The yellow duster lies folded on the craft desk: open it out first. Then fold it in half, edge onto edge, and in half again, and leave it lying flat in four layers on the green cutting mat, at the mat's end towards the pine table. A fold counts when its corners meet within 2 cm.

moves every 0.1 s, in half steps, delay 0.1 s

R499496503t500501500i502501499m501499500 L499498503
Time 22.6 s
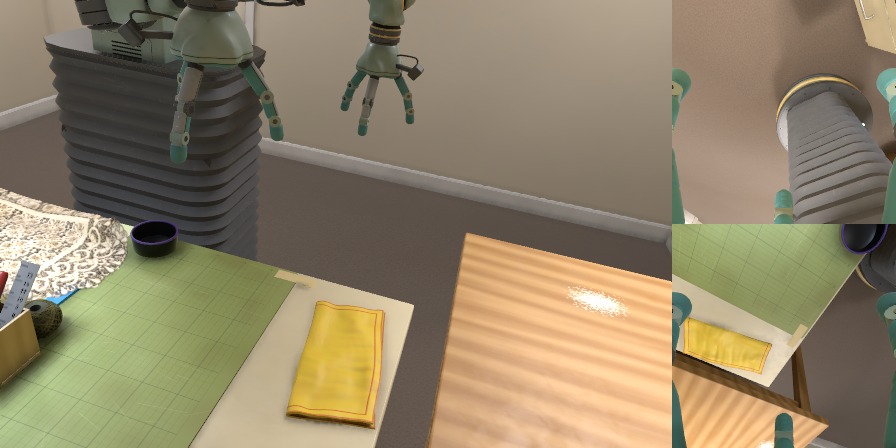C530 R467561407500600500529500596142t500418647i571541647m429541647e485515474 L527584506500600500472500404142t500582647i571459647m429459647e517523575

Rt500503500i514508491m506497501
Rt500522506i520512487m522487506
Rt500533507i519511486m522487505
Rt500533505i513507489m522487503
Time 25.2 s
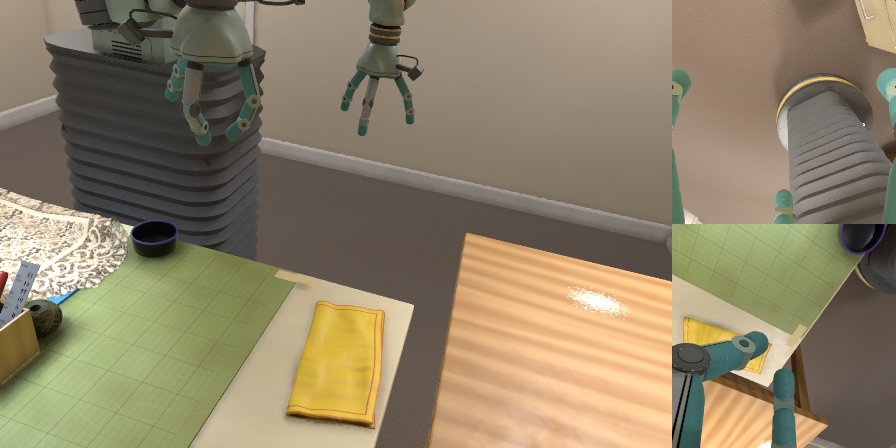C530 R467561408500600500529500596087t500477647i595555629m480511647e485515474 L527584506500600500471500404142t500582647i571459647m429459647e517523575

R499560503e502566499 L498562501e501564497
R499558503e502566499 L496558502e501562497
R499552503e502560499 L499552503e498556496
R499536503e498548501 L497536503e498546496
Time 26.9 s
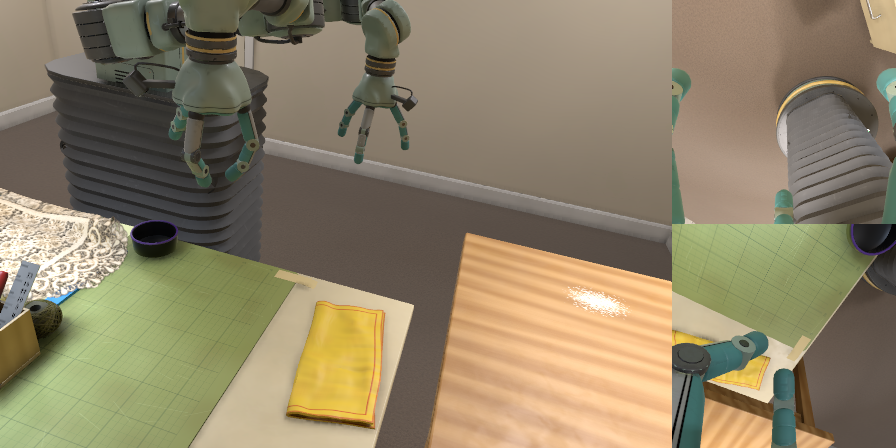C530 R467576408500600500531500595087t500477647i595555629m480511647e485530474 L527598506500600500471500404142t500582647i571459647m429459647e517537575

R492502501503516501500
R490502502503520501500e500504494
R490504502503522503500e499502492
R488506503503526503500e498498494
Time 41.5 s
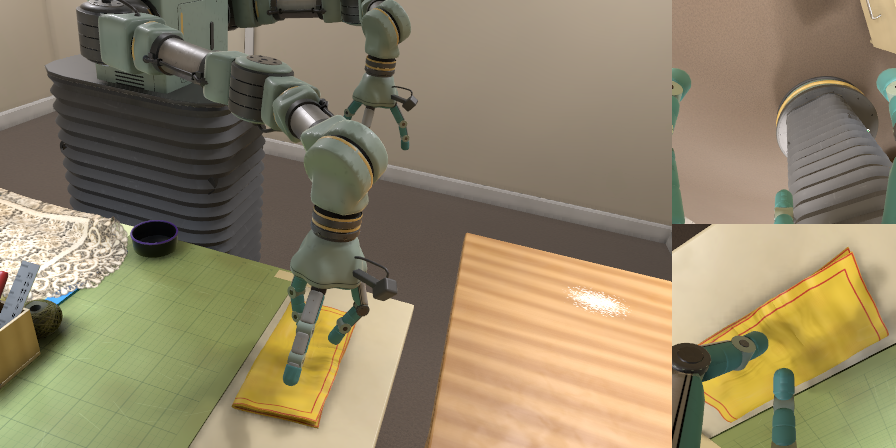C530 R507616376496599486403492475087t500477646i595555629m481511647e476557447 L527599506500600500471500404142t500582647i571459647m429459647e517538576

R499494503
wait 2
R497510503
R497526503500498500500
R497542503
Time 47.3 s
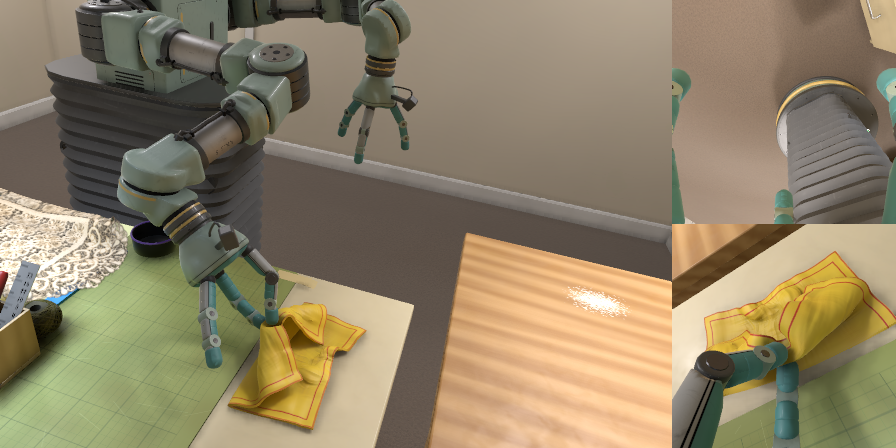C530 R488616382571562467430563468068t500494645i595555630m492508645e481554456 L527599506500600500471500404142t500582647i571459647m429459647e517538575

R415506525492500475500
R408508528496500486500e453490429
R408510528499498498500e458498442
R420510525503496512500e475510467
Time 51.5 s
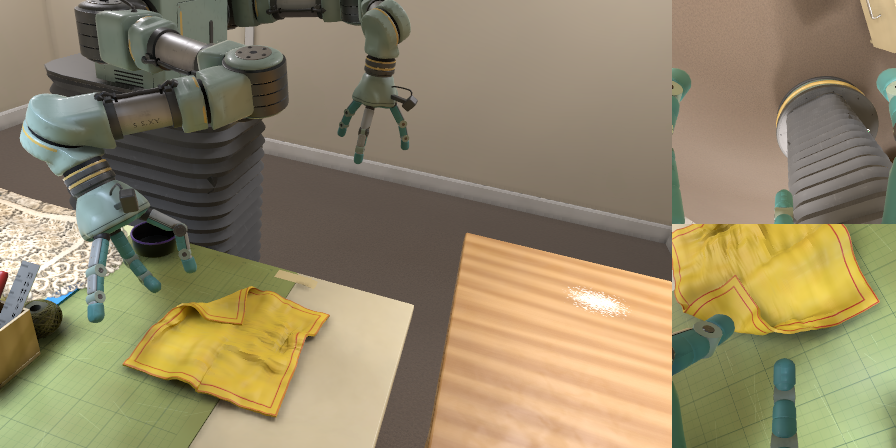C530 R449612393552582476416543467099t500450647i595555629m490506647e475554446 L527599506500600500471500404142t500582647i571459647m429459647e517538576

R495454504504500524500
R496472502502500514500
hold
hold
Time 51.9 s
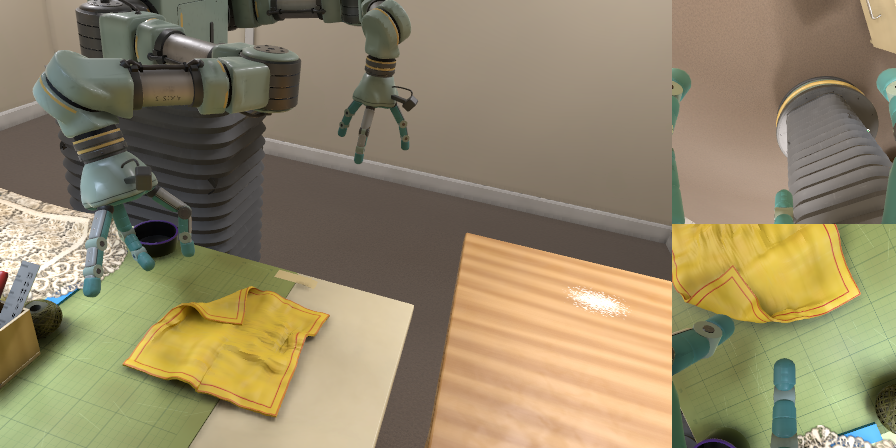C530 R448605394538590478410530468099t500450647i595555629m490506647e479554451 L527599506500600500471500404142t500582647i571459647m429459647e517538575

hold
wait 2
Rt500485500i489494509m491505499
Ri481489514m488506501
Rt500476496i480488514m478512506
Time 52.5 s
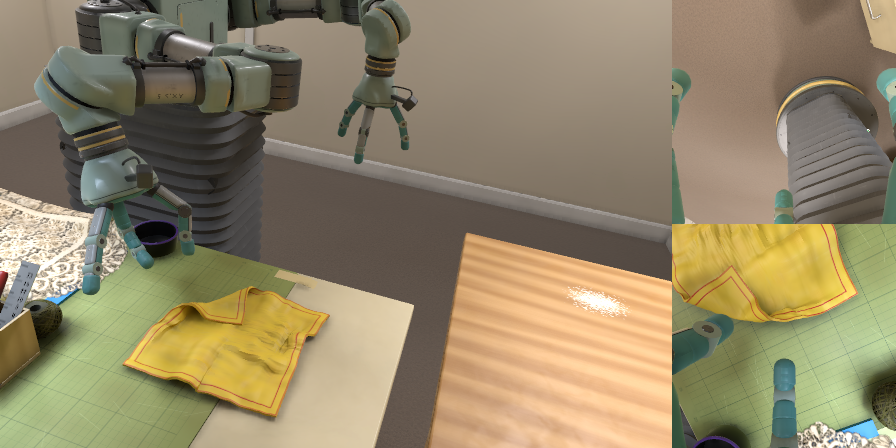C530 R448604393537590478410529468100t500446647i593554631m489507647e479554451 L527598506500600500471500404142t500582647i571459647m429459647e517538575

Rt500476494i479488511m479512505
Rt500480494i478487509m478513503
Rt500486496i478487507m478513500
Rt500490497i478487504m478513498
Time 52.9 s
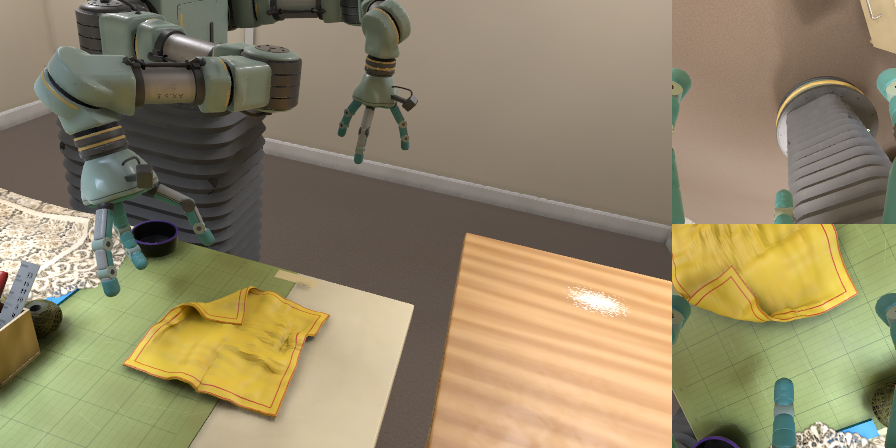C530 R448604393537590478410529468118t500417642i567538648m464521652e479554451 L527599506500600500471500404142t500582647i571459647m429459647e517538575

Rt500492497i478487502m478513496
Rt500492497i478487500m478513494
Rt500492496i479488498m478512491
Rt500493496i481489497m479512489
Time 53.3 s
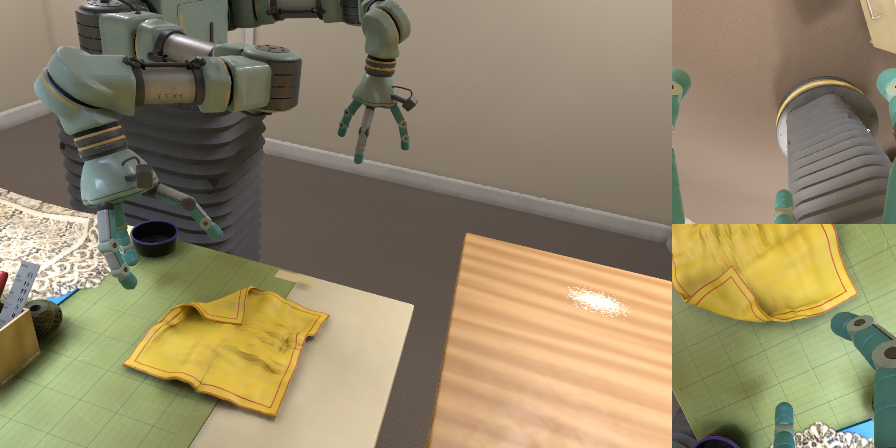C530 R448604393537590478410529468126t500405638i540523652m437537649e479554451 L527599506500600500471500404142t500582647i571459647m429459647e517538575

Rt500493496i483490497m480512487
Rt500495497i485491497m483510488
Rt500496497i488493497m488507490
R501498502503500501500t500496497m493504494
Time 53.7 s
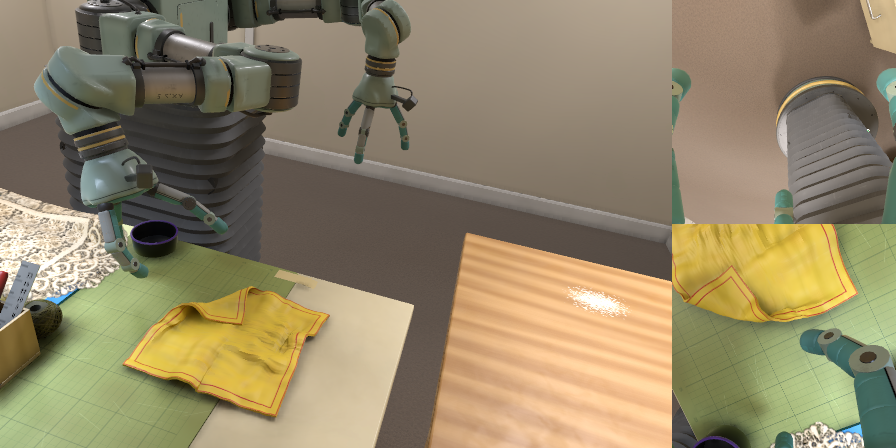C530 R448604393537590478410529468135t500396633i518510648m412551635e479554451 L527599506500600500471500404142t500582647i571459647m429459647e517538575

R506502500509500505500t500496497i496498499
R513506495517500508500m498501499
R519512490525502513500
R526516485533502516500
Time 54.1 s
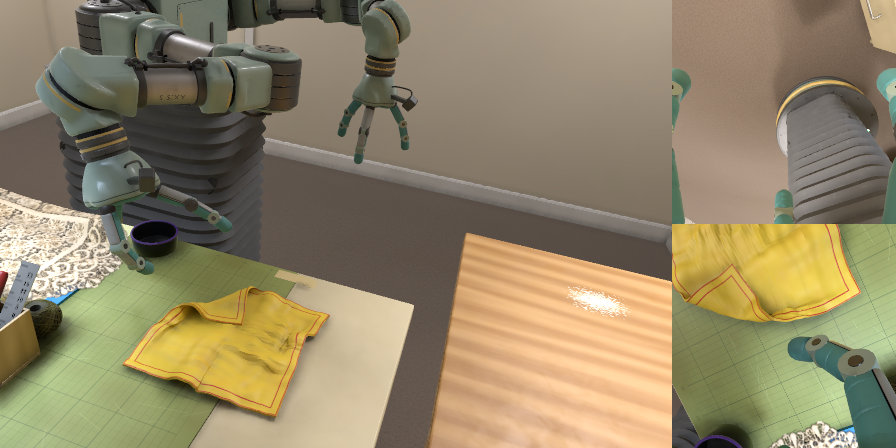C530 R449605393535592481409528469138t500391630i511506647m405555629e479554451 L527598506500600500471500404142t500582647i571459647m429459647e517538575

R532520482539502520500
R535520481542502521500
R537522480542502523500
R535520481542502521500
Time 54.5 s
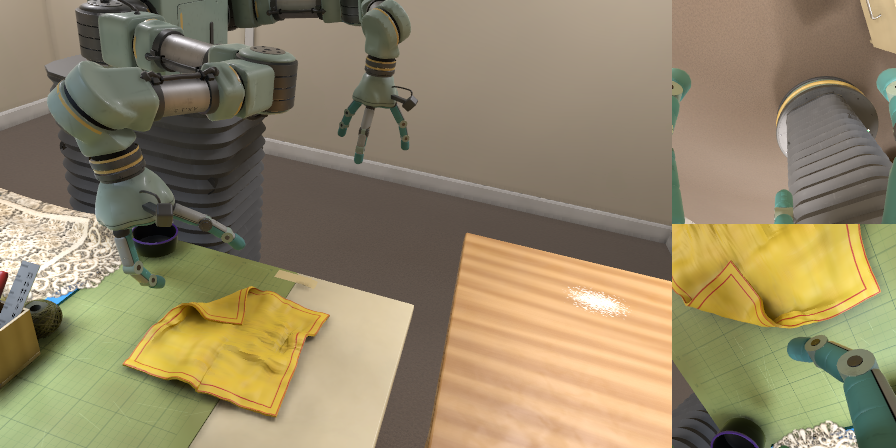C530 R453609391525597500406524475138t500391629i510506647m405555629e477554448 L527599506500600500471500404142t500582647i571459647m429459647e517538575

R533520481539502520500
R526516485534502518500
R521512489525500513500
R513506495517500508500
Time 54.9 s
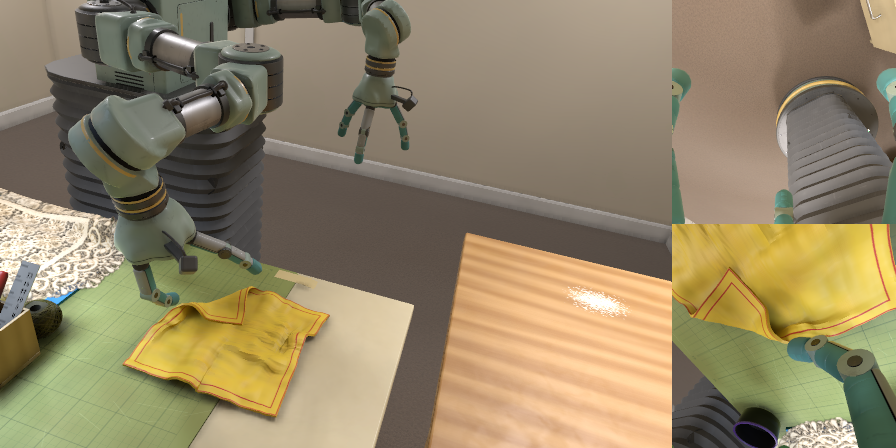C530 R458613388513596523403518481138t500391629i510506647m405555630e472552441 L527599506500600500471500404142t500582647i571459647m429459647e517538576

hold
hold
hold
hold
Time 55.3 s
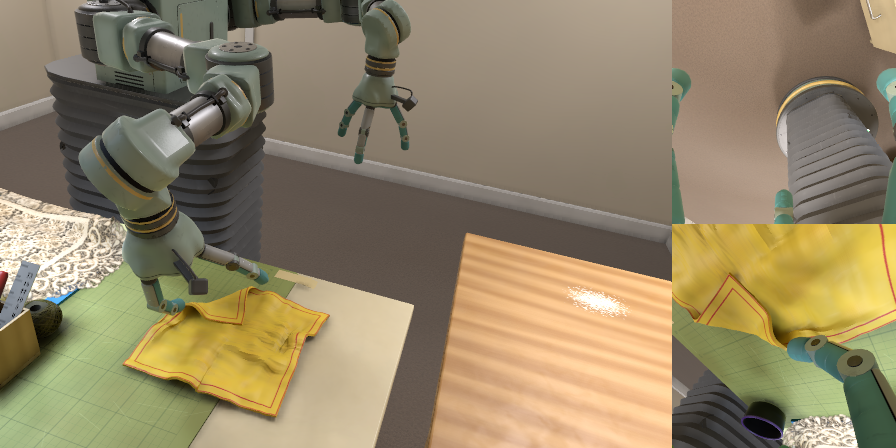C530 R460614387510595530403515483138t500391629i510506647m405555630e470551438 L527598506500600500471500404142t500582647i571459647m429459647e517538576

R501512502
R502528504
R503546507
R503550512
R507540527
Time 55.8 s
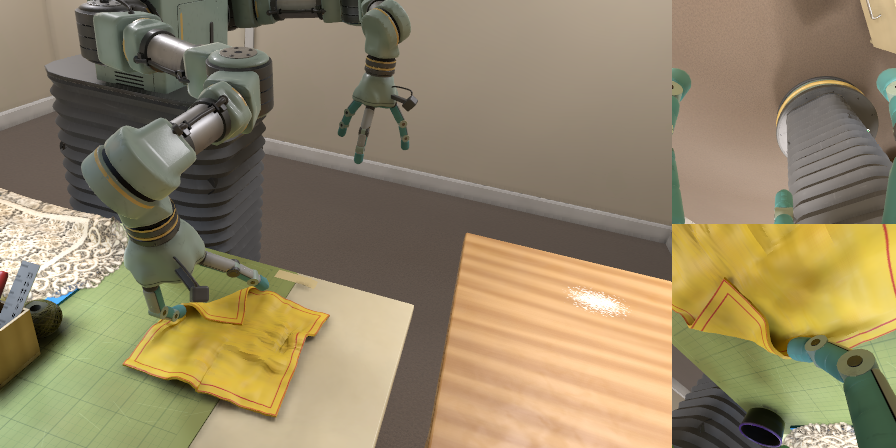C530 R460617387510595530403516483138t500391629i510506647m405555630e470554438 L527598506500600500471500404142t500582647i571459647m429459647e517538576

R511526541
R514508555e534522549
R517498560e536514554
R516486563e536504554
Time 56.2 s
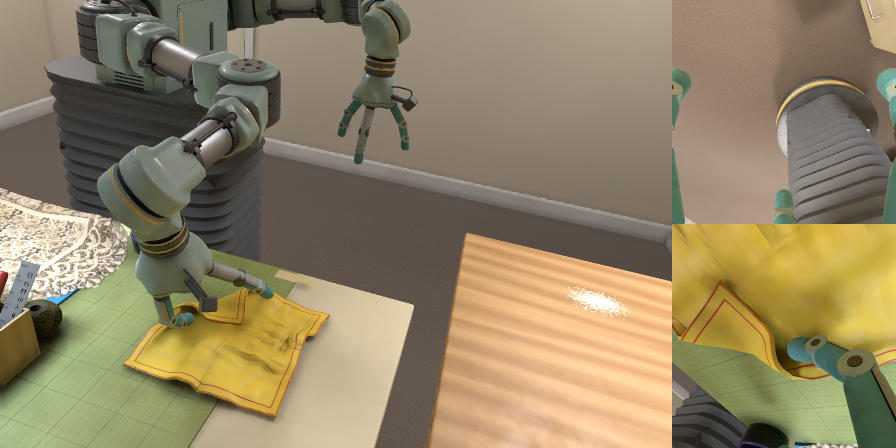C530 R462623392510595530403516483138t500391629i510506647m405555630e473558443 L527599506500600500471500404142t500582647i571459647m429459647e517538576

R515480565e536492559
R510476570
R507476573500500500500
R501484574
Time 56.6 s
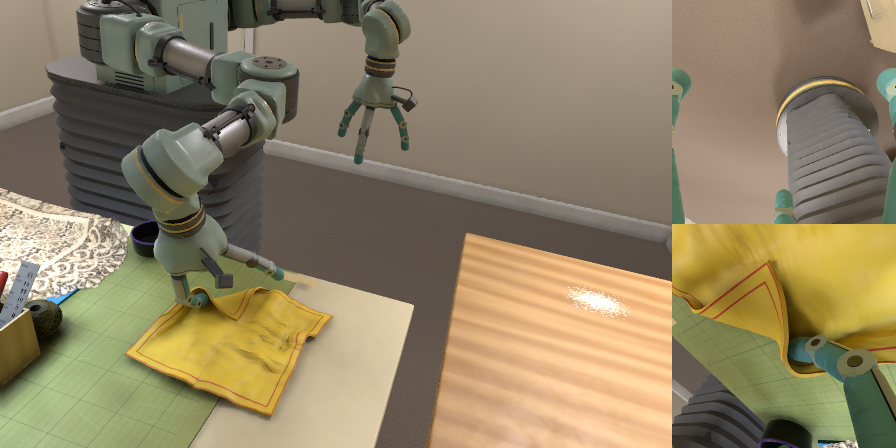C530 R465621402510595529403516483138t500391629i510506647m405555630e479558452 L527598506500600500471500404142t500582647i571459647m429459647e517538576

R497492575
R494490572
R495480570
R496452556
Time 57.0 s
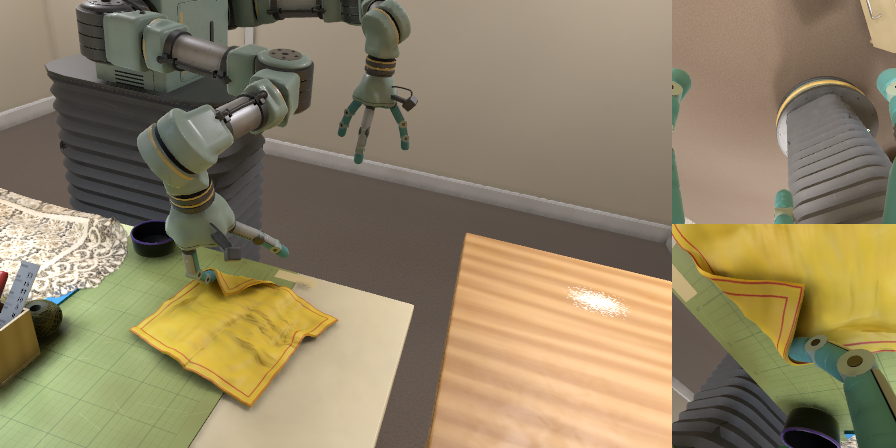C530 R465620414510595529403516483138t500391629i510506647m405555630e484557462 L527599506500600500471500404142t500582647i571459647m429459647e517538575

R499428544
R500422530
R500432522
R501456513
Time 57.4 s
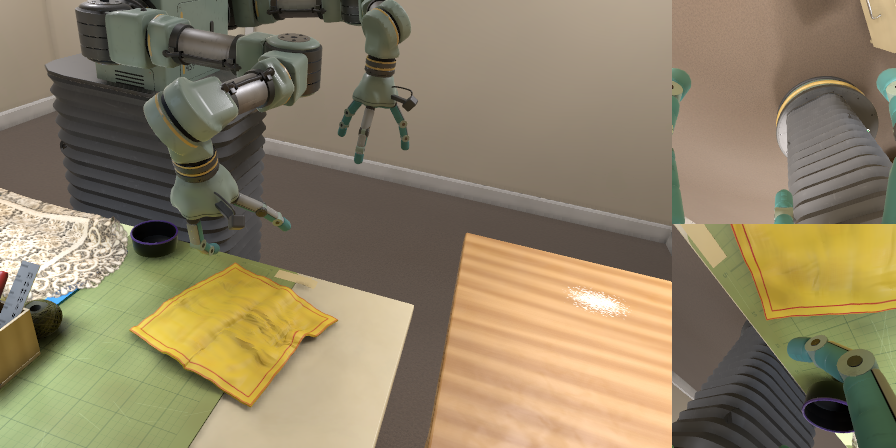C530 R465611422510595529403516483138t500391629i510506647m405555630e486551469 L527599506500600500471500404142t500582647i571459647m429459647e517538575

hold
hold
hold
hold
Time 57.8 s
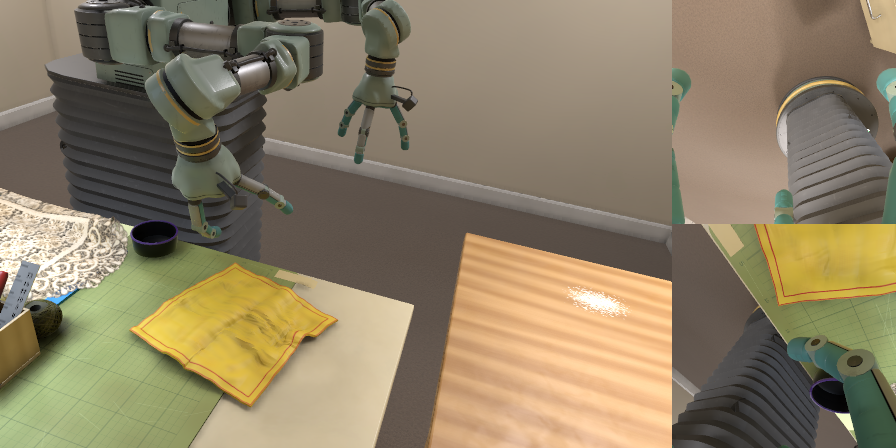C530 R465606423510595529403516483138t500391629i510506647m405555630e487547470 L527599506500600500471500404142t500582647i571459647m429459647e517538575

Rt500529517i509505499
Rt500526516i512507501
Rt500522511i517510504
Rt500512504i519511504
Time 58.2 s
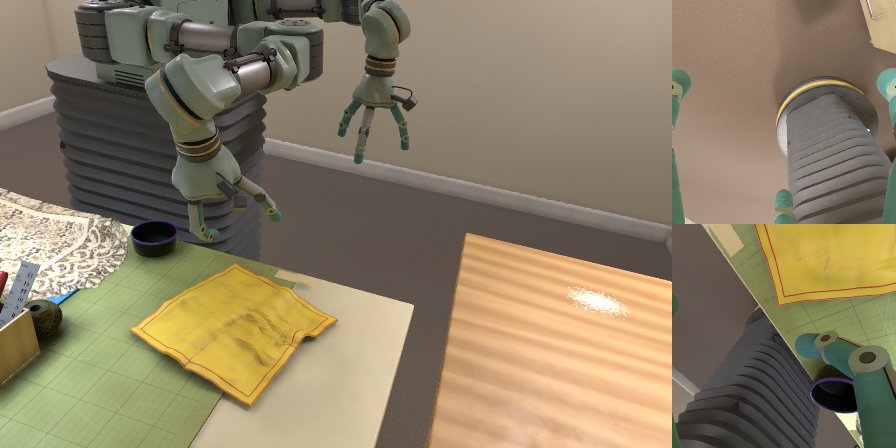C530 R465606423510595529403516483129t500415644i519511647m405555630e487547470 L527599506500600500471500404142t500582647i571459647m429459647e517538575

Rt500511502i519511502
Rt500511501i517510500
Rt500511500i516509499
Ri516509498
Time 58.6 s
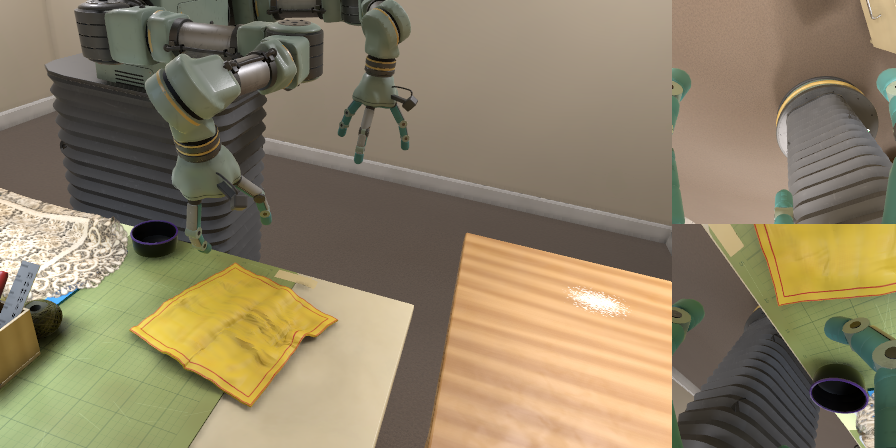C530 R465606423510595529403516483136t500431647i543524650m405555630e487547470 L527599506500600500471500404142t500582647i571459647m429459647e517538575

Rt500504500i514508497
hold
hold
R507498491496498502500
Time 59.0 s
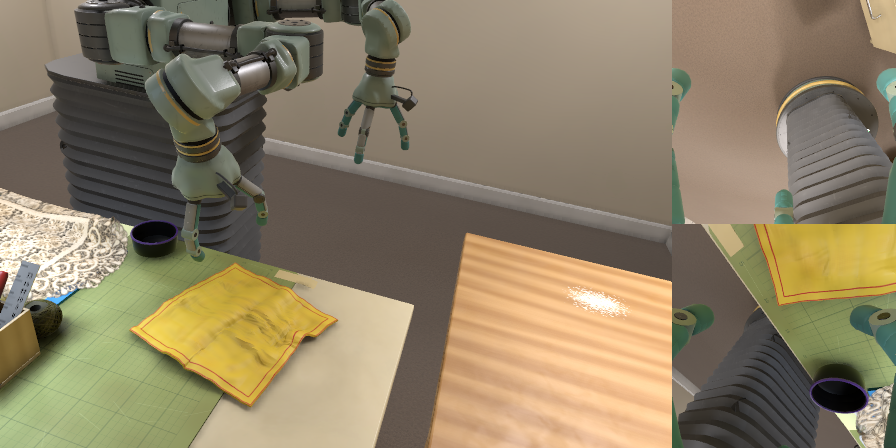C530 R465606423510595529403516483142t500434647i555532647m405555630e487547470 L527599506500600500471500404142t500582647i571459647m429459647e517538575

R517500478494494500500t500501500
R533502454488490503500e499522492
R546506435484484503500
R560508416477480503500
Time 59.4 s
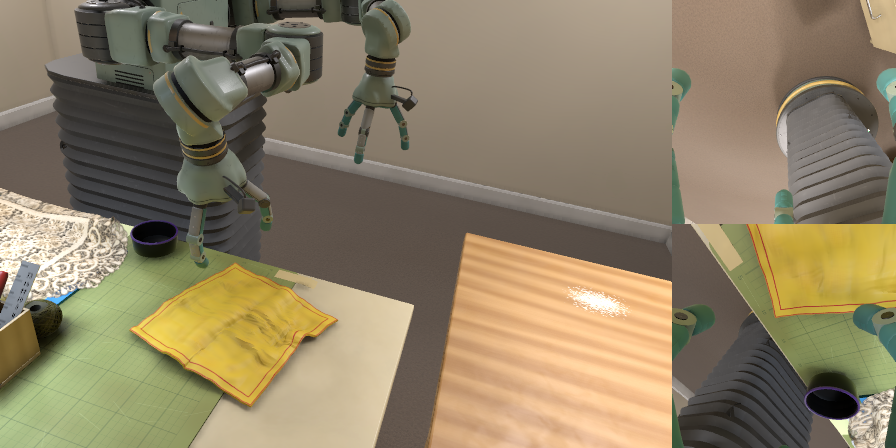C530 R469607417507597525403513478142t500435647i557532647m405555630e486549469 L527599506500600500471500404142t500582647i571459647m429459647e517538575

R571510405476478504500
R573514400473476503500
R573522400473476503500
R569532406473478503500
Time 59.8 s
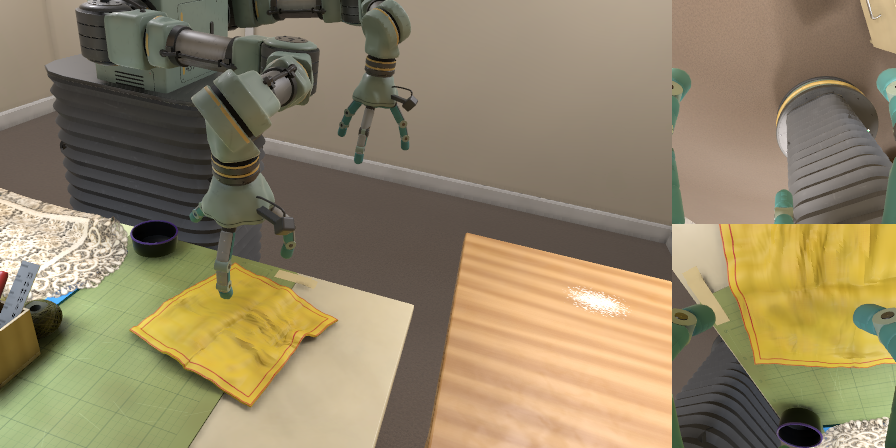C530 R479609403503599514406508466142t500435647i557532647m405555630e485552465 L527599506500600500471500404142t500582647i571459647m429459647e517538575

R561542418476480504500
R547548437481484501500
R532550458487490501500
R516550476491494499500
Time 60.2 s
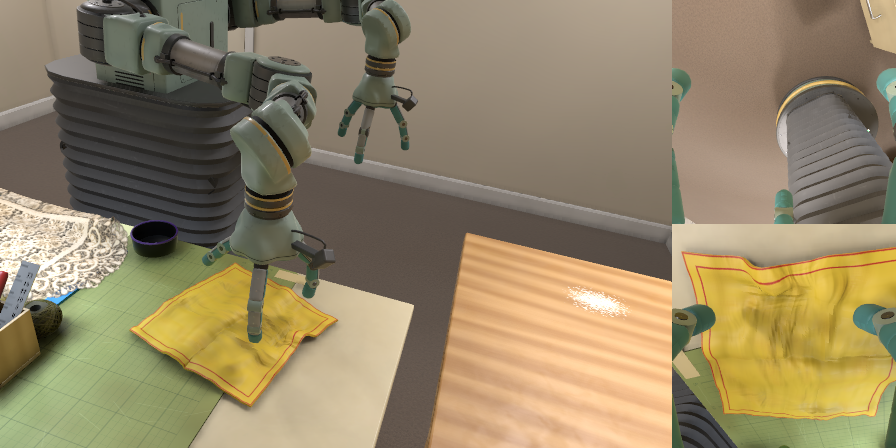C530 R489616389500600503411501455142t500435647i557532647m405555630e482559458 L527599506500600500471500404142t500582647i571459647m429459647e517538576

R509550490
R503546497
R500540500
R498524501
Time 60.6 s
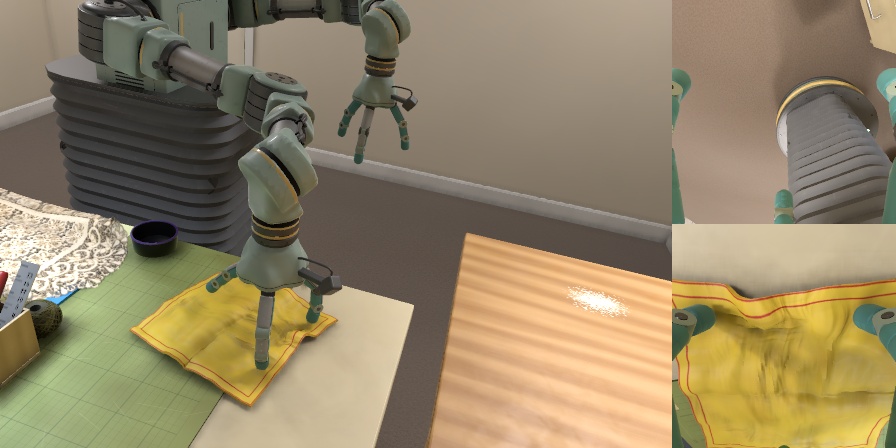C530 R490624387500600500412500453142t500435647i557532647m405555630e481566457 L527598506500600500471500404142t500582647i571459647m429459647e517538576

hold
hold
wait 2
R497502503
hold
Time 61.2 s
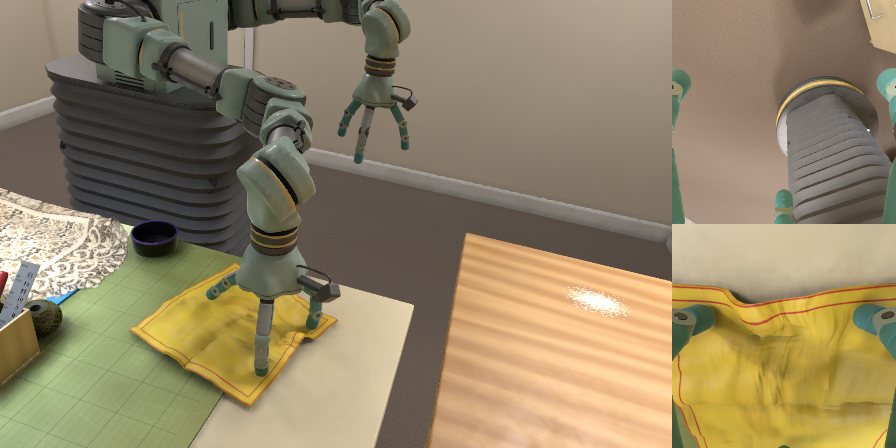C530 R490626386501600499412500453142t500435647i557532647m405555630e480568457 L527598506500600500471500404142t500582647i571459647m429459647e517538575

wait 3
Rt500490502i503502502
hold
Rt500489500i504503501
Rt500491498i506504500
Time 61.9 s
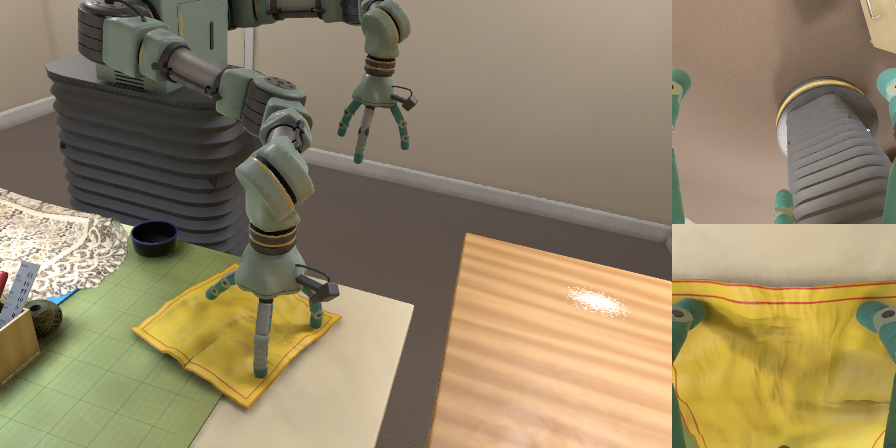C530 R490626386501600499411500453142t500426648i560534648m405555630e480568457 L527598506500600500471500404142t500582647i571459647m429459647e517538575

Ri507504499
R499502503i507504499
Ri507504499
Ri507504499
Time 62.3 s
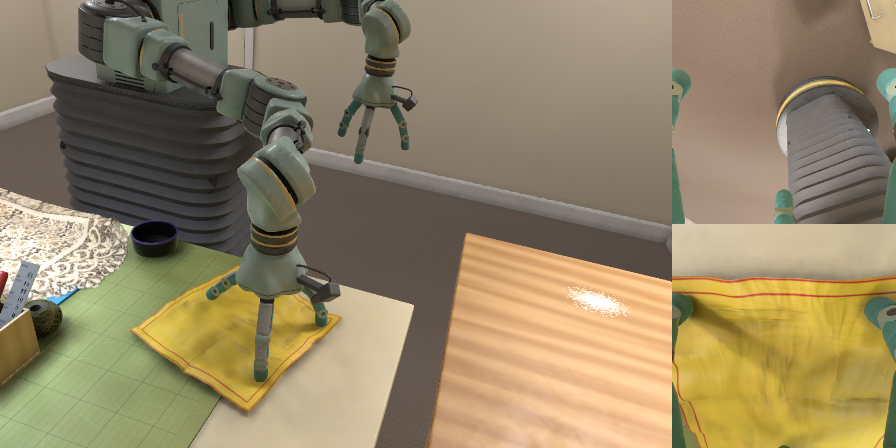C530 R490627387500600499412500453142t500419646i565537648m405555630e481568457 L527599506500600500471500404142t500582647i571459647m429459647e517538575

hold
Ri503503499
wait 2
R498500501503498501500
R499500498503496501500
R500500494503492501500
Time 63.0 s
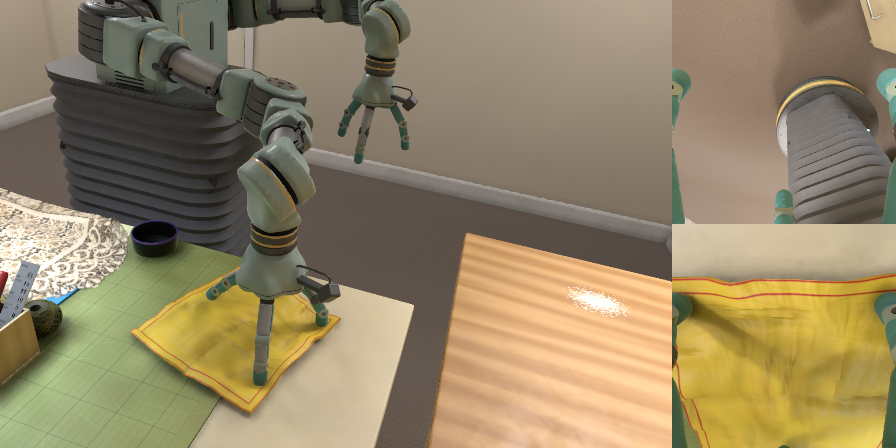C530 R490627386501600499412500453142t500419646i570540647m405555630e480568457 L527598506500600500471500404142t500582647i571459647m429459647e517538575

R500498489501488502500
R501488487500486500500
R502476488500488500500
R501452493502492499500
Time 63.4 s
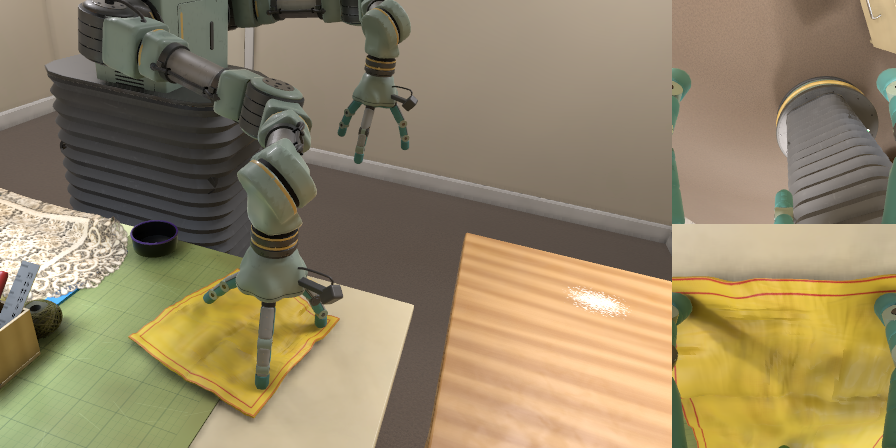C530 R490627385500600499414500449142t500419646i570540647m405555630e479568455 L527598506500600500471500404142t500582647i571459647m429459647e517538575

R499432498
R496432502
R497446503
hold
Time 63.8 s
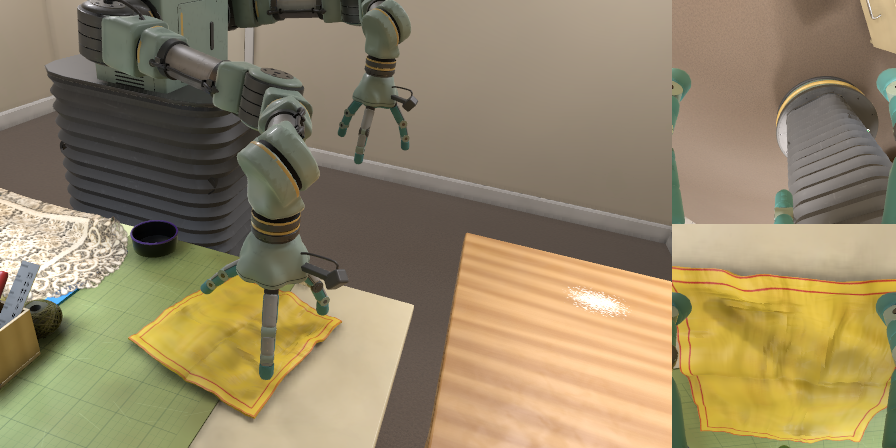C530 R491618383500600500416500446142t500418646i571541647m405555630e479562453 L527599506500600500471500404142t500582647i571459647m429459647e517538576

hold
hold
Rt500491496i503502498m502499502
Rt500502501i515509491m513492511
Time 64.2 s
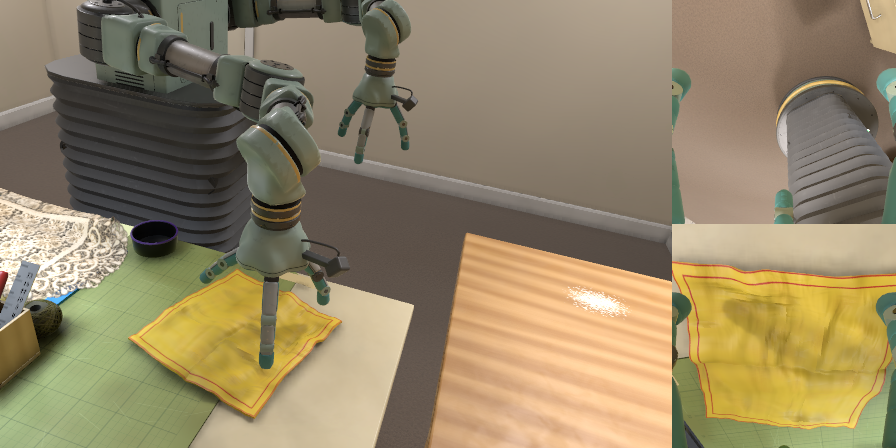C530 R491615383500600500416500446142t500418646i571541647m405555630e480560453 L527599506500600500471500404142t500582647i571459647m429459647e517538576

Rt500504501i519511487m519489515
Rt500524508i518510487m519489513
Rt500533508i512507489m521488511
Rt500530506m522487509
